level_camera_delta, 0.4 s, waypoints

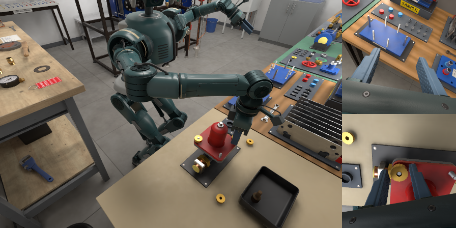R 226 454 390, 1 100 0, -46 0 -89, 33. L 458 308 1065, 76 55 -35, -42 1 -91, 60. Base. Camera 1354, 1 67 74, 100 -1 0

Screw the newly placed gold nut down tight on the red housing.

R500500500500385500500 B500500500
